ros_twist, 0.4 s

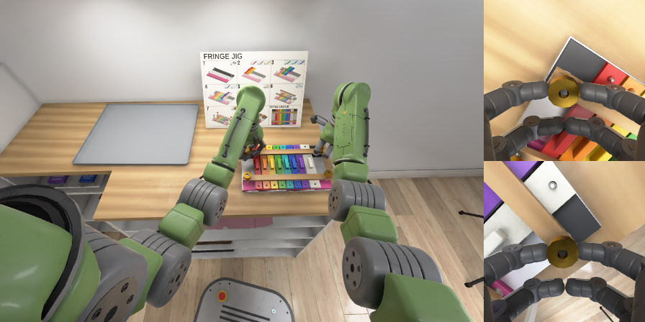R 663 -170 38, 0 0 -100, 92 -40 0, 21, tips 18 -20 130, 18 17 131, -18 8 127, -18 -8 128. L 583 108 39, 0 0 -100, 71 -70 0, 24, tips 18 19 131, 18 -21 131, -18 -8 129, -18 8 129. Base. Camera 106 17 656, 57 14 -81, 24 -97 0

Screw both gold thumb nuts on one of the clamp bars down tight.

right_twist: {linear: {x: 0.011, y: -0.005, z: 0.002}, angular: {x: 0.01, y: 0.01, z: 0.70}}
right_gripper: {position: 0.026}
right_thumb: {thumb_x: 0.000, thumb_y: -0.017, thumb_z: 0.004}
right_index: {index_x: 0.000, index_y: 0.028, index_z: 0.011}
right_middle: {middle_x: 0.000, middle_y: 0.012, middle_z: 0.003}
right_ring: {ring_x: 0.000, ring_y: -0.007, ring_z: 0.003}
left_twist: {linear: {x: 0.007, y: -0.007, z: -0.001}, angular: {x: 0.02, y: 0.01, z: 0.68}}
left_gripper: {position: 0.030}
left_thumb: {thumb_x: 0.001, thumb_y: 0.005, thumb_z: 0.000}
left_index: {index_x: 0.000, index_y: -0.016, index_z: -0.001}
left_middle: {middle_x: 0.000, middle_y: -0.026, middle_z: 0.002}
left_ring: {ring_x: 0.000, ring_y: 0.027, ring_z: 0.005}
cmd_vel: {linear: {x: 0.000, y: 0.000}, angular: {z: 0.000}}
